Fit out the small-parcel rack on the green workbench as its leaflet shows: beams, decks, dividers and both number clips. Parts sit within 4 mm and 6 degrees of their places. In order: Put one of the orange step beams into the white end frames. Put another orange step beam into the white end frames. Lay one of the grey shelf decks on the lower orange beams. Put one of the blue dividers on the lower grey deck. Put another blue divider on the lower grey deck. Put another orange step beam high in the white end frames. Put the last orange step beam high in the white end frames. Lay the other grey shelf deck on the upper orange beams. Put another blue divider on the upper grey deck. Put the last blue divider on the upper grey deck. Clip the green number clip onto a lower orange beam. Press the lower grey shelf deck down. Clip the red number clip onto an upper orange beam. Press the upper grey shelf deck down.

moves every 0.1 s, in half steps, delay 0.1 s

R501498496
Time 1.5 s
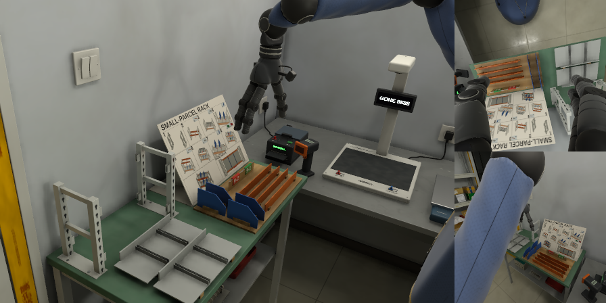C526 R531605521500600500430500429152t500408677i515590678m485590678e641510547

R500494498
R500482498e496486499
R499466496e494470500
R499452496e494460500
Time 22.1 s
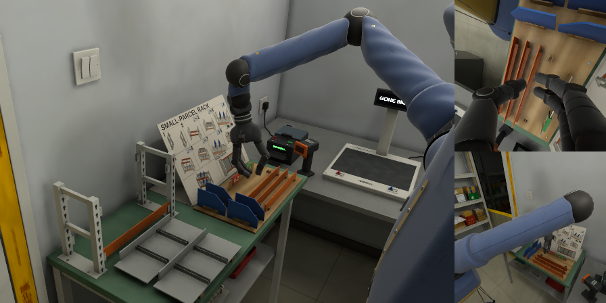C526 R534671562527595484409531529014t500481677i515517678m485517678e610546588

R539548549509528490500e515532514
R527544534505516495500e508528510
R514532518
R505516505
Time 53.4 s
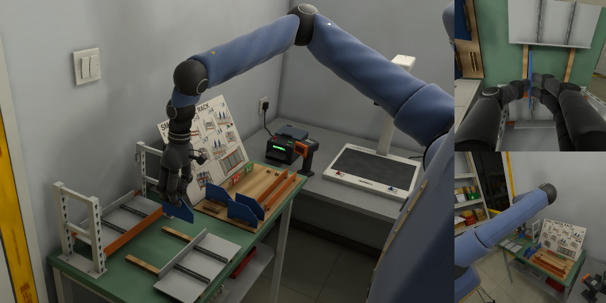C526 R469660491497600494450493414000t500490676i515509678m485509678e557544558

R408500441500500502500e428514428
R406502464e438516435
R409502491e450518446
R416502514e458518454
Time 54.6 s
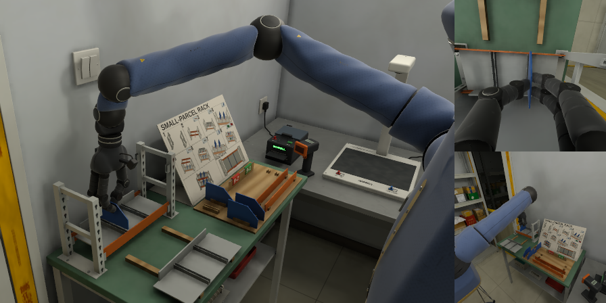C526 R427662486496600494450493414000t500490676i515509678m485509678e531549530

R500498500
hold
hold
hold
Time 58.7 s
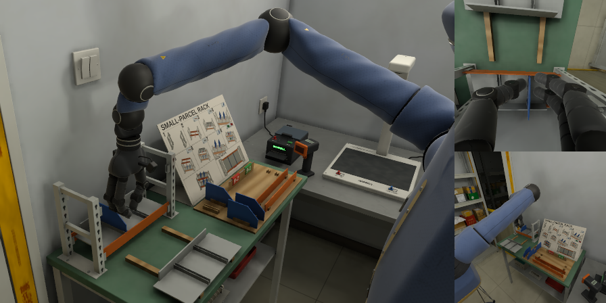C526 R447658476497600497450496414014t500481677i515518679m485517678e539543538

R618496499e551454536
R615496525e563468553
R609498550e574490575
R601500567e580502582
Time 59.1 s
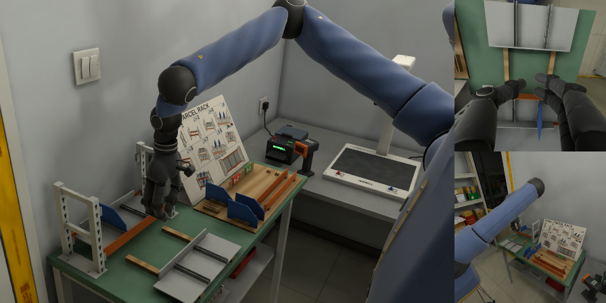C526 R469658477498600499450498413014t500481677i515518679m485517678e549536546

R597500572498500500500e588504582
R598500570498500500500e594504578
R596498570e597506574
R588498566499500498500e594510567
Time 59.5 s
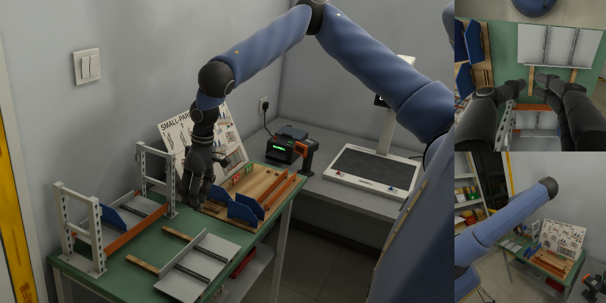C526 R493658494497600498450496413014t500481677i515518679m485517678e574536567

R573498556499500498500e581510554
R557500543e566508542
R540500529e546506528
R532500521500500498500e538506522
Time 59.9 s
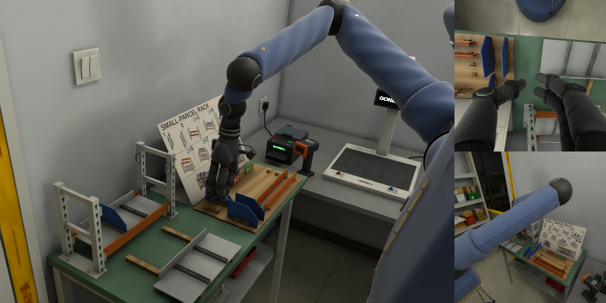C526 R508658506497600496450495413014t500481677i515518679m485517678e588537576

R537504524500500500500e545510526
R545510532e554518532
R547528533498500500500e550526531
R540544529e538534528
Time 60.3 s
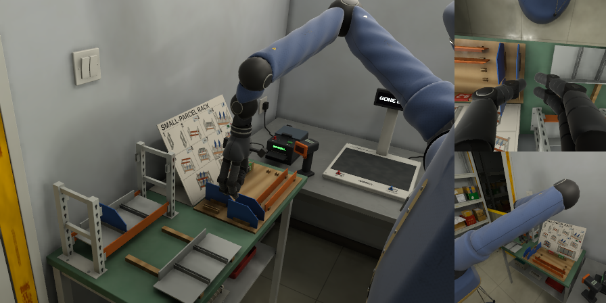C526 R516661512497600496450495413014t500481677i515518679m485517678e599540582

R525542517e519536521
R511532505e503528511
R502516499
R501504496
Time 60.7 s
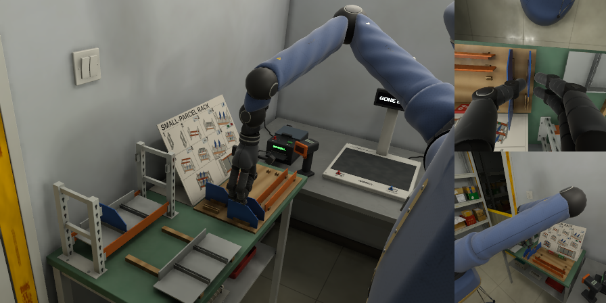C526 R521669516497600495450494413014t500481677i515518679m485517678e601544585

hold
hold
hold
R500498498
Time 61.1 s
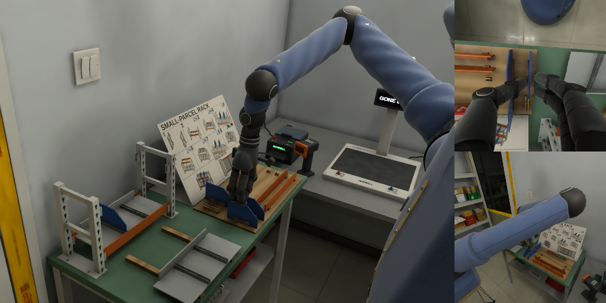C526 R521670516497600495450494413014t500481677i515518679m485517678e601545585

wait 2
R500506498
R500516498
R499524498
R499524498
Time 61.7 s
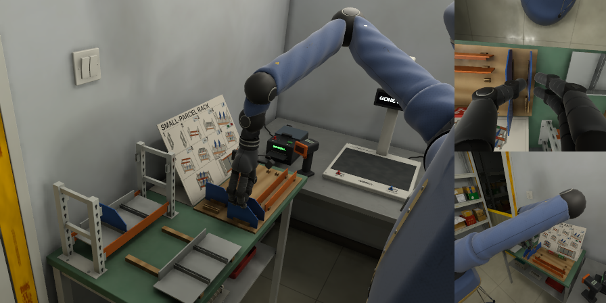C526 R521673516497600495450494413014t500481677i515518679m485517678e599547585

R500522498
R502518499
hold
R500500498
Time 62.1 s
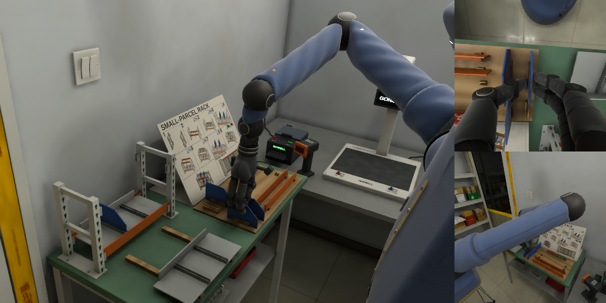C526 R521678516498600495450494413014t500481677i515518679m485517678e598550586

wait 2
Rt500504500i500495500m500496500
Rt500505500i500494500m500495500
Rt500505500i500494500m500495500
Rt500505500i500494499m500495500
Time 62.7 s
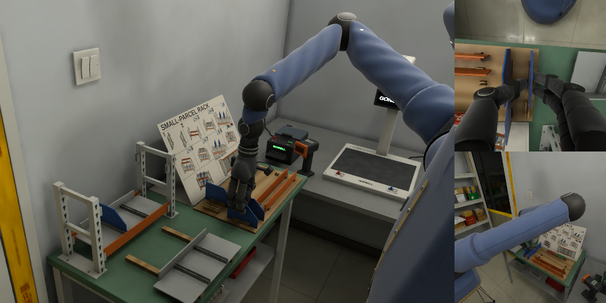C526 R521678516497600495450494413007t500485677i515514679m485514678e598550586

R501498496t500505500i500494499m500495500
Rt500505500m500495500
Rt500505497i500496498m500496498
Rt500514492i500488494m500489494
